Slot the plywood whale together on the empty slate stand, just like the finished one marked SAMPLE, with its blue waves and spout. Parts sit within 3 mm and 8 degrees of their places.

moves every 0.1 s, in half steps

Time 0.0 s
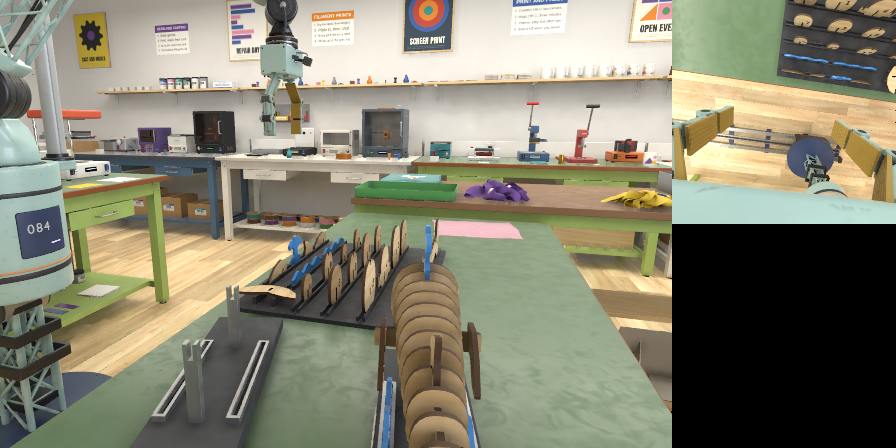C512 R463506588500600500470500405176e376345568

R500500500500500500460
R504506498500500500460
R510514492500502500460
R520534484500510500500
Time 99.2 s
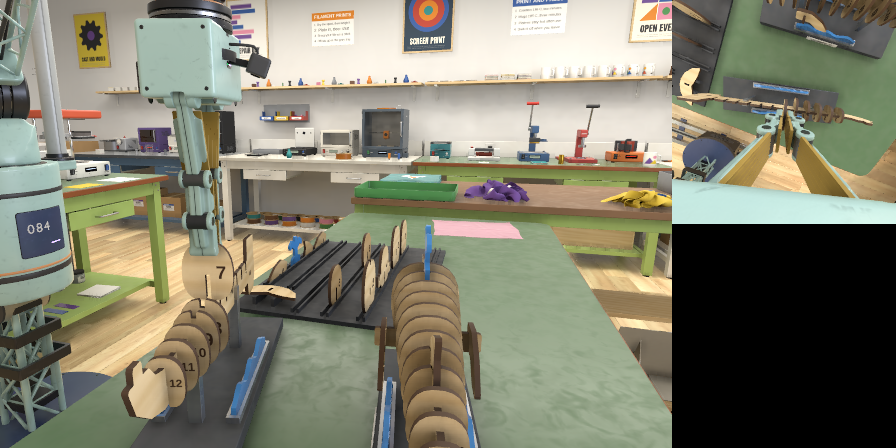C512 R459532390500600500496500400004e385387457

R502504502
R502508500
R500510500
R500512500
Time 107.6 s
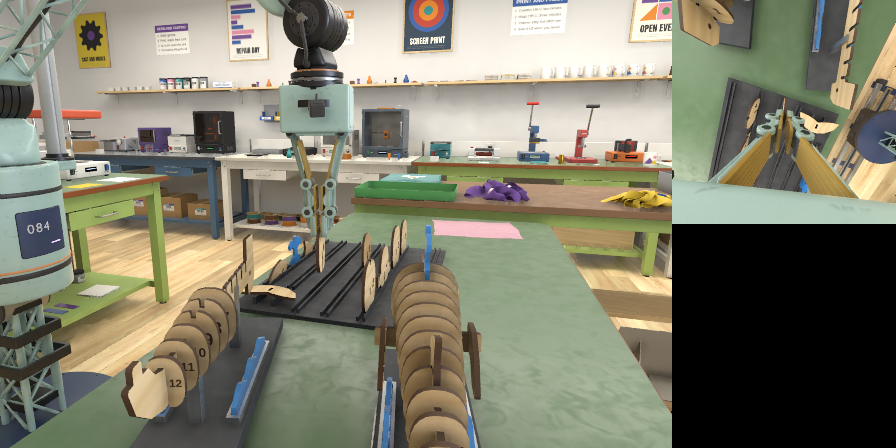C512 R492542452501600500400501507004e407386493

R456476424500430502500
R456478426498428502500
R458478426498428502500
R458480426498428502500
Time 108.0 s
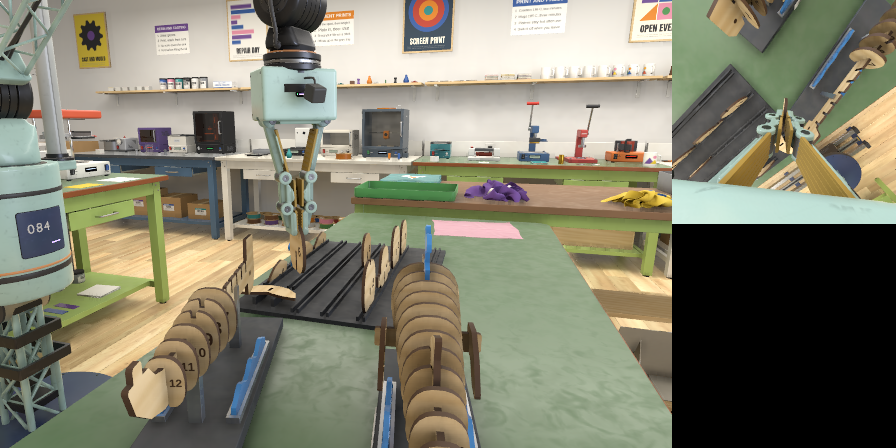C512 R483537437501600501411501455004e400383484

R458480426498428502500
R456478426498428500500
R456478426498428500500
R456480426498428500500
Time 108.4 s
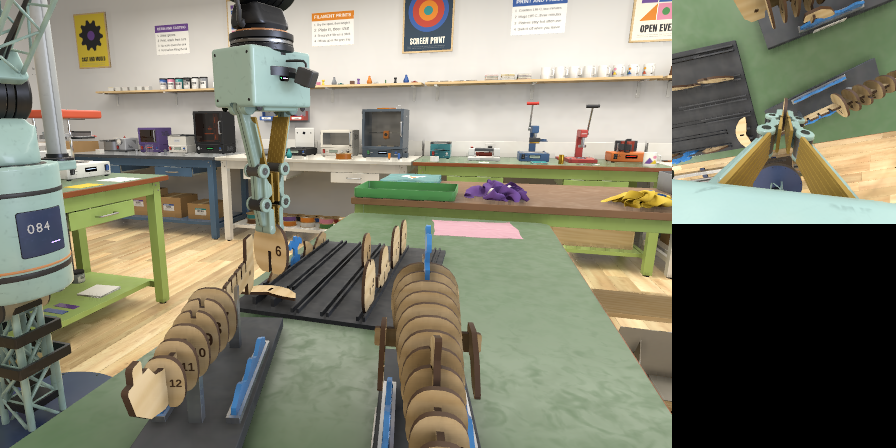C512 R473533421501600501446501416004e393381476

R456480424498428502500
R456480422498430502500
R456482422498442502500
R458486426498460500500
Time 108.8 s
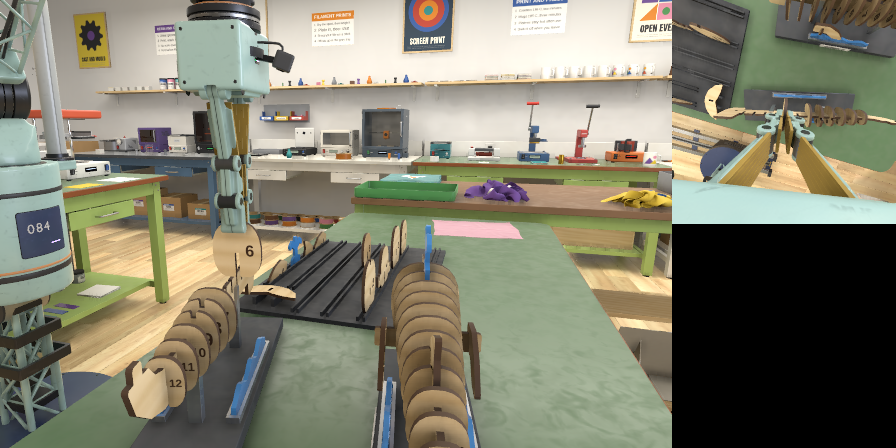C512 R464529405500600501490501401004e387380467

R466498442498478500500
R476508460
R488514480
R496514494
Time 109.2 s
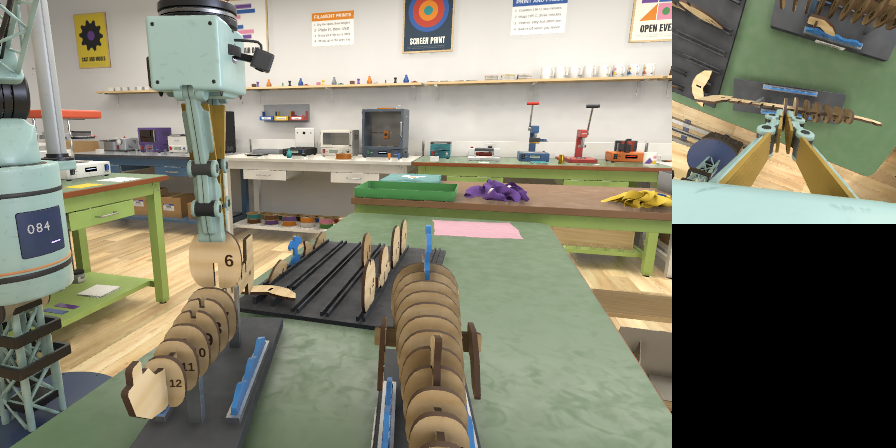C512 R460530397500600500496500400004e384382462

R500510500
hold
hold
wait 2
R500502500
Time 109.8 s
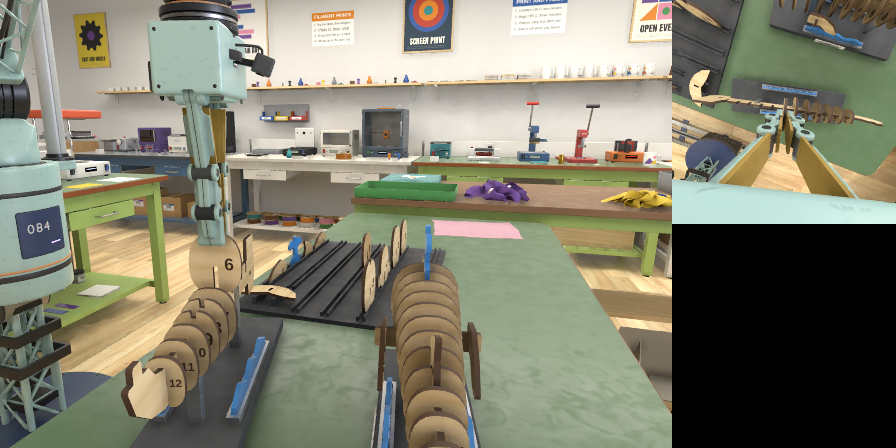C512 R460531397500600500496500400004e384382462

R500506500
R500510500
R500512500
R500510500
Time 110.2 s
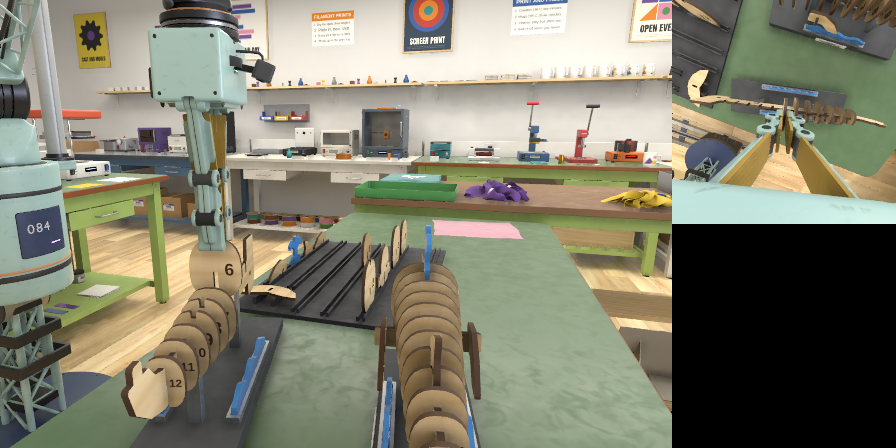C512 R460533397500600500496500400004e385383462

R500510500
R500510500
R500512500
R500510500
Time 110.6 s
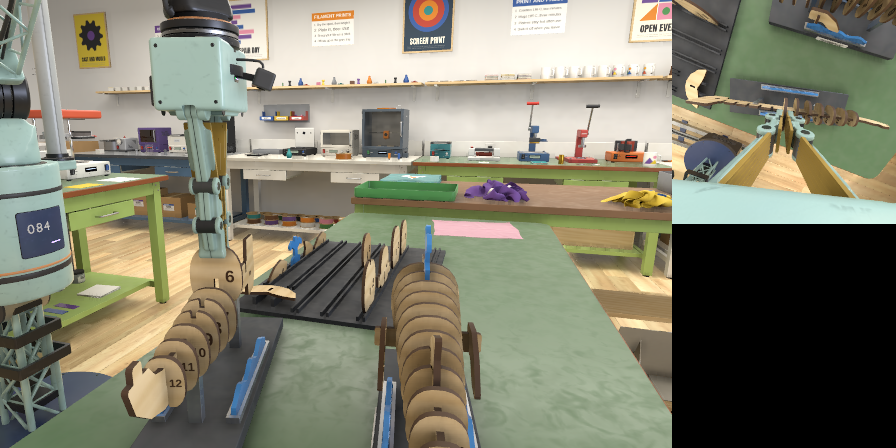C512 R460536397500600500496500400004e386384461

R500510500
R500510500
R500512500
R500512500
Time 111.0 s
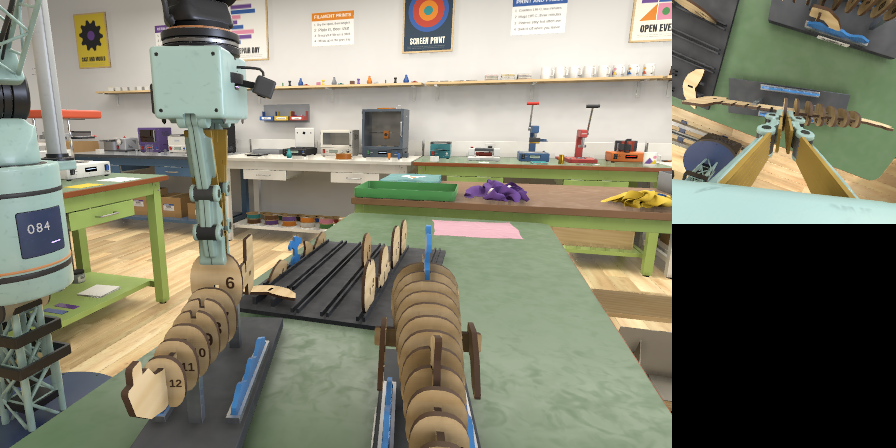C512 R460538397500600500496500400004e386385461

R500510500
R500510500
R500512500500500500500
R500512500
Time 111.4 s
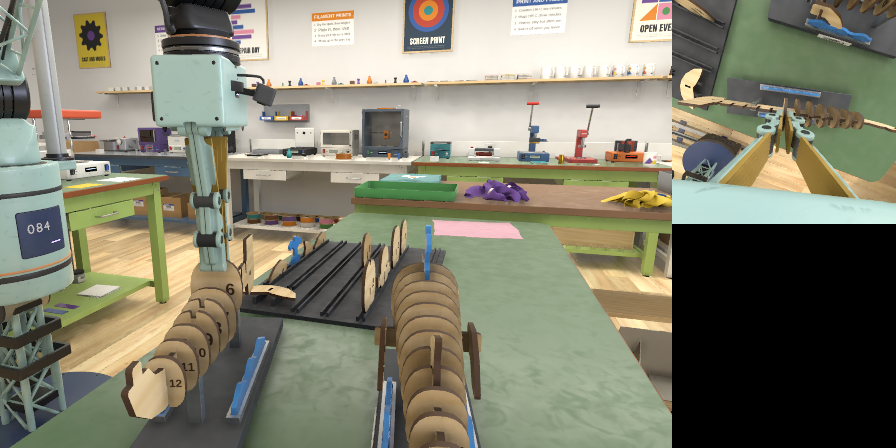C512 R460540397500600500496500400004e387387460

R500512500
R500510500
R500510500
R498510502
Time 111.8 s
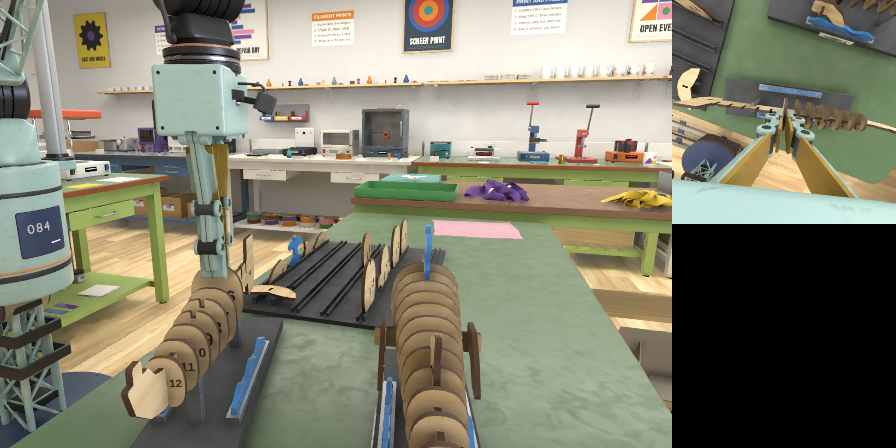C512 R460542397500600500496500400004e388388459

R498510500
R500510500
R500512500
R502512500
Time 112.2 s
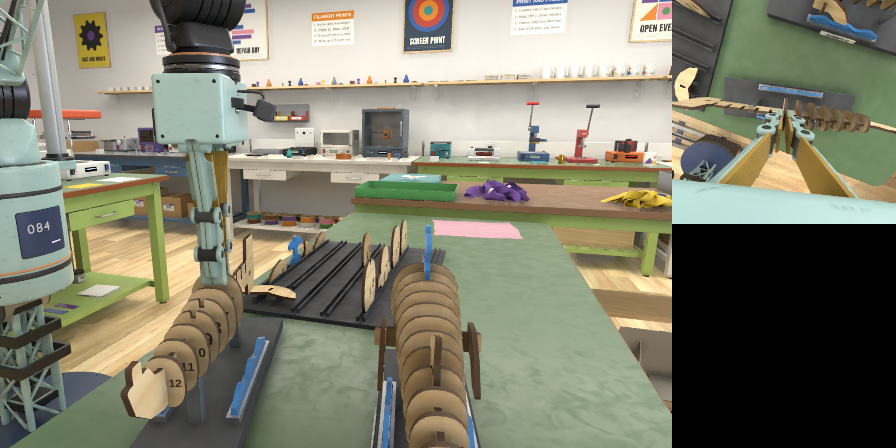C512 R460545397500600500496500400004e388389459

R500512500
R500510500
R500508500
R500504500
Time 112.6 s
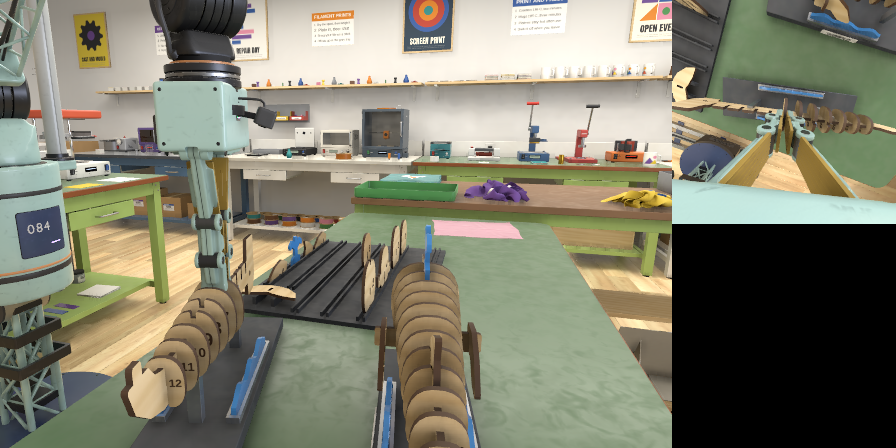C512 R460547397500600500496500400004e389390459

hold
hold
R500502500500500500510
R500502500500500500507
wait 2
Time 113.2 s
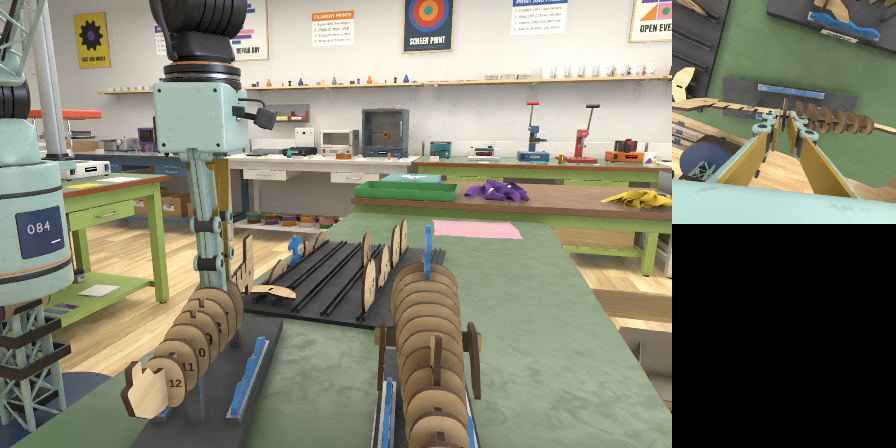C512 R460547397500600500496500400013e389390458

R500494500
R500482500
R502466502
R504452506
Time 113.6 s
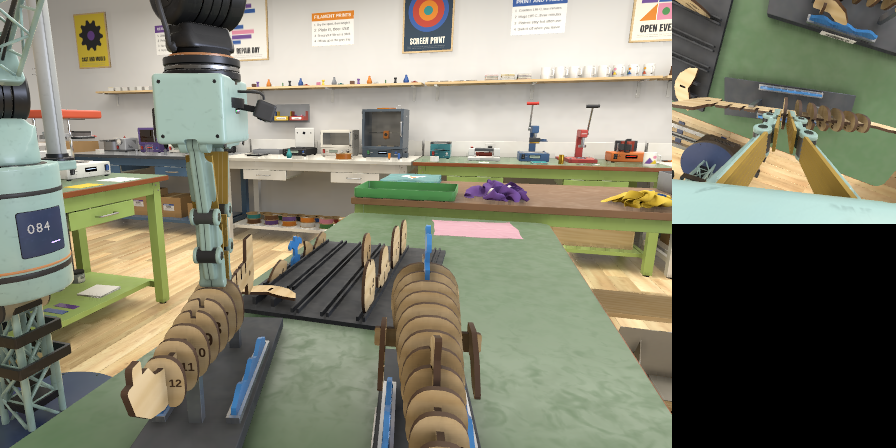C512 R460543398500600500496500400013e388388459

R518448524500502502500
R538452556502506502500
R560470582502518502509
R570490598500536502500
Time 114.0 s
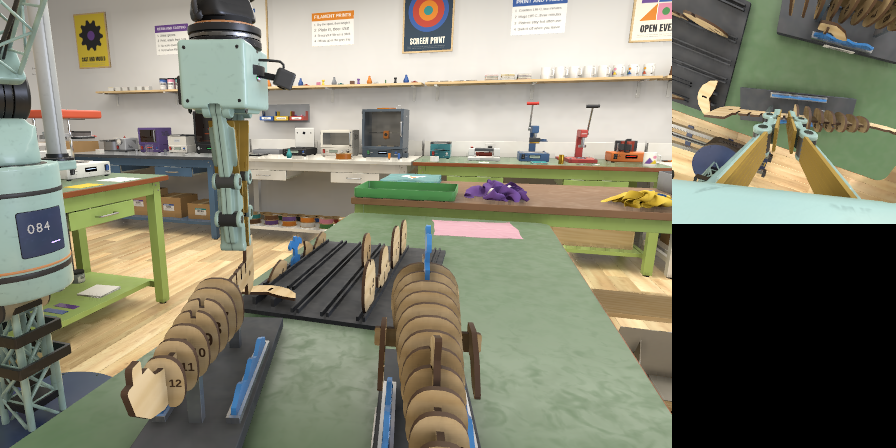C512 R467534408500600500489500401013e390383467

R572508602500552500500
R570518602500562500500
R568520598502568500500
R568520596502570498500
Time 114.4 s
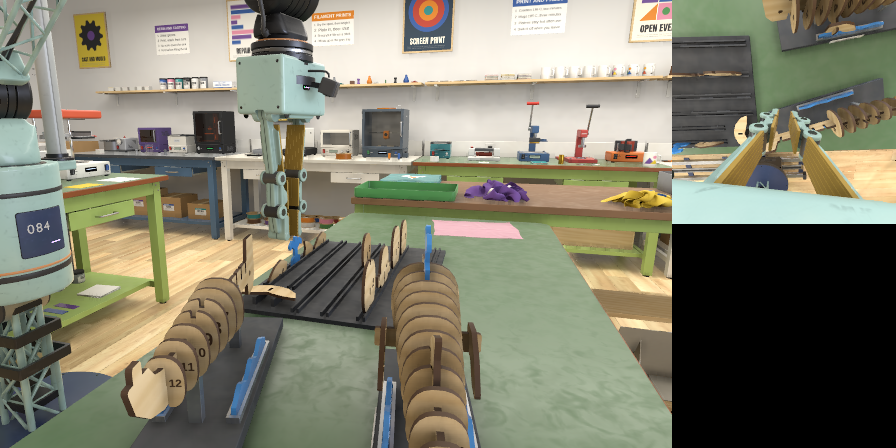C512 R482536429499600499448499414022e399385479

R568520596502568498500
R568520596502568498500
R568524596502568498500
R568522596502570498500
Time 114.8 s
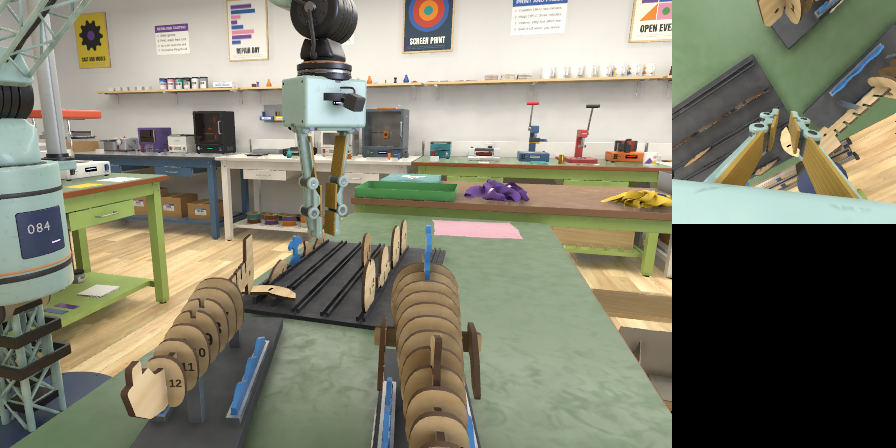C512 R495540447499600500416499445022e409390490

R568518598500568498500
R570522596500568498500
R568522598500568498500
R568520598502566496500
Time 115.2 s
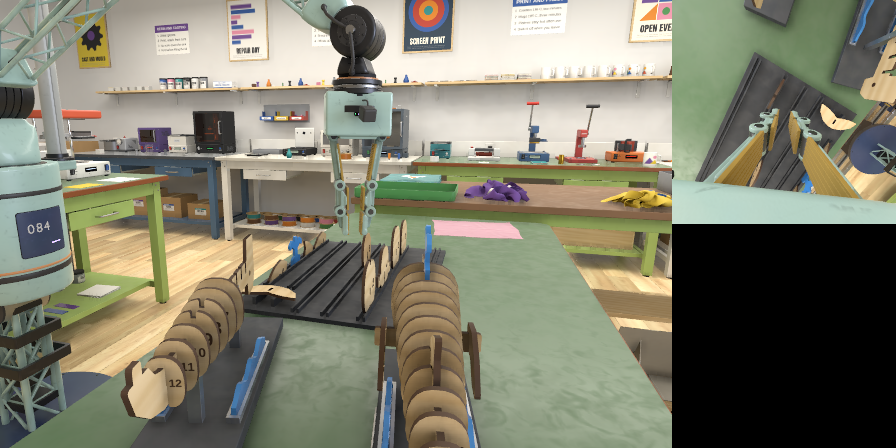C512 R511545470498600499400498500022e418397502

R568524594502554496500
R562524586502538496500
R550526572502522498500
R538526554
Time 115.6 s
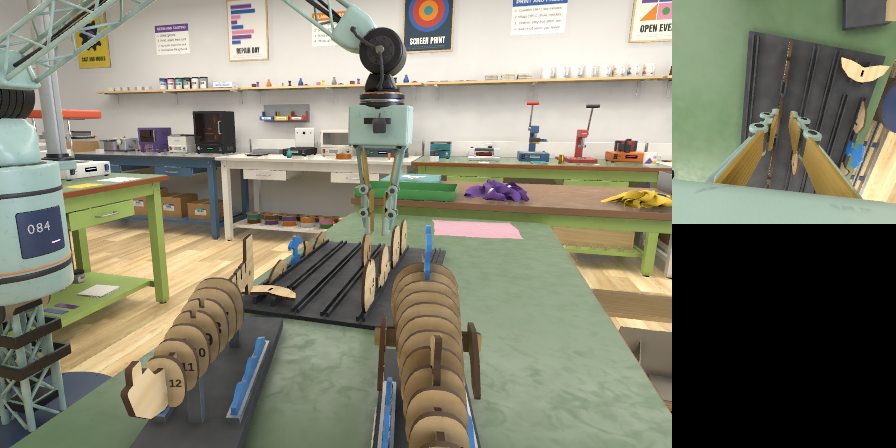C512 R523550488498600500405498530022e426405513

R524524532502502496500
R510522512
R502514502
R500508500
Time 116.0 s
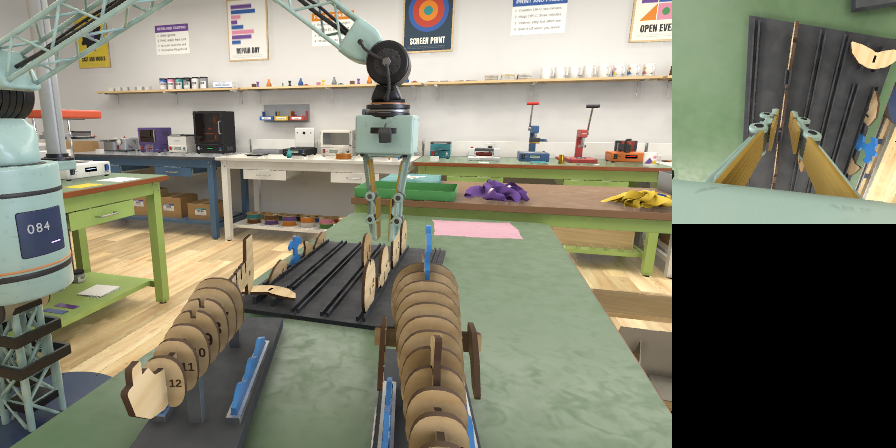C512 R527555492499600500405499531022e429409515

hold
hold
hold
R500510500
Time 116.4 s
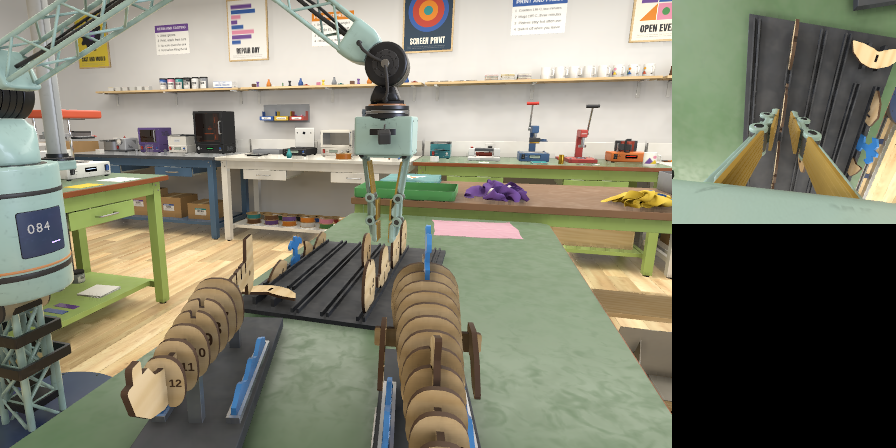C512 R527555493500600501405500531022e428409514

R500518500
R502530500498500500500
R500530498
R500524500
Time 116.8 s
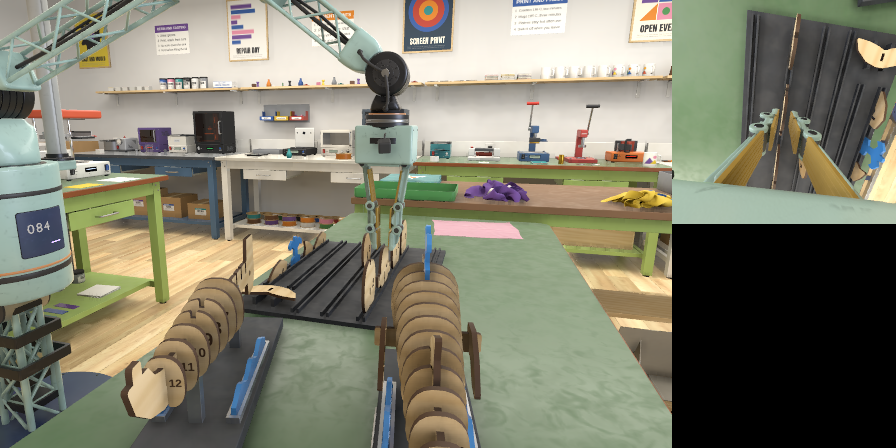C512 R527560492500600500405500531022e430412514

R500516500500500500478
hold
hold
hold
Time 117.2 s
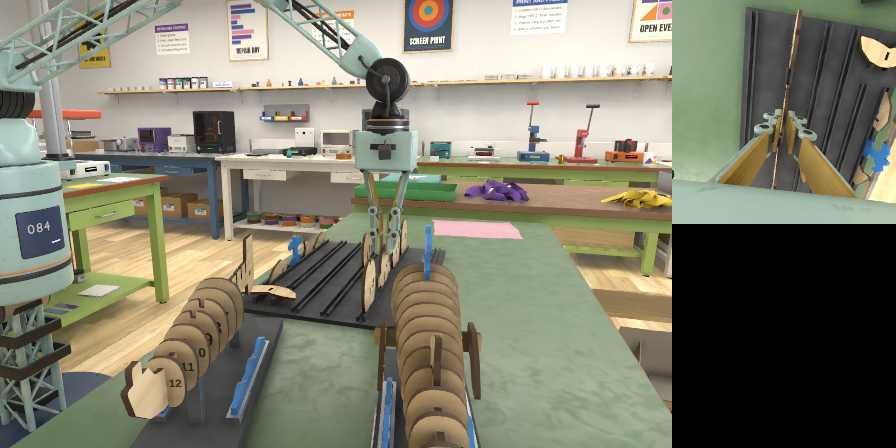C512 R527562492500600500405500531005e430413514

R500500500
hold
R500498500
R500488500
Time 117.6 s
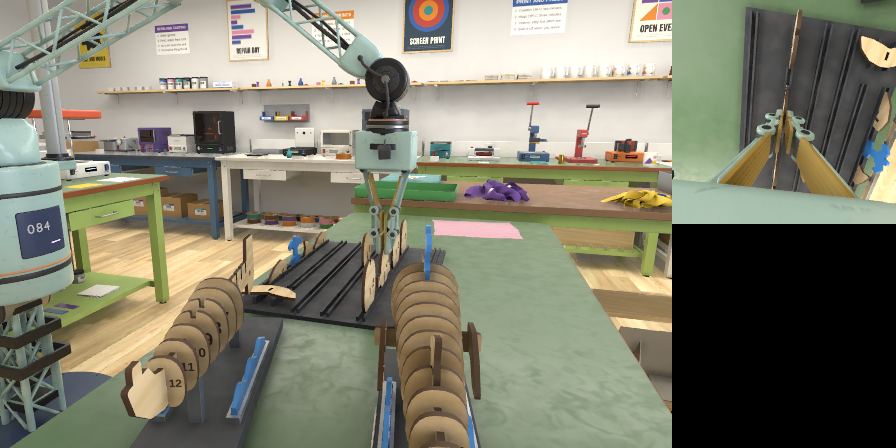C512 R527562492500600500405500531004e430413514

R500474500
R500448500
R498424498
R486404484
